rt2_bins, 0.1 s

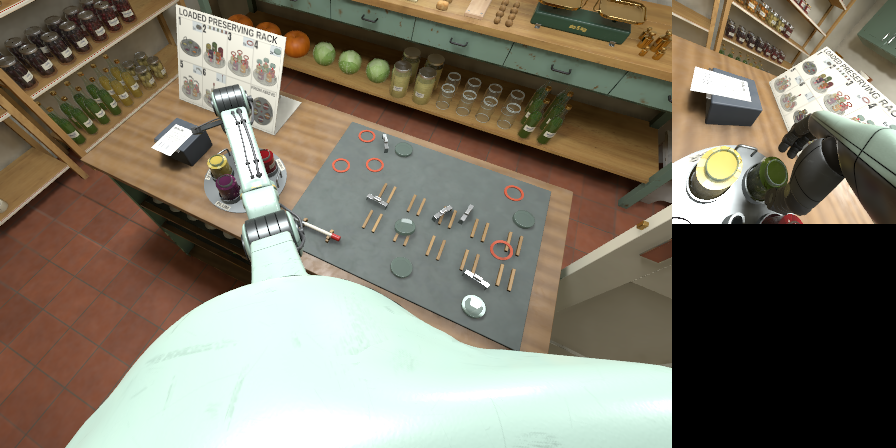R 845 68 96, 3 -1 -100, 100 8 3, 61, tips 19 16 149, 30 96 150, 8 97 150, -13 49 80. Head -17 60. Camera 94 -19 796, 48 -14 -87, -29 -96 0

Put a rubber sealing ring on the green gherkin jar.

0 128 128 129 128 128 128 120 128 128 128 128 128 128 128 128 128 128 128 128 128 128
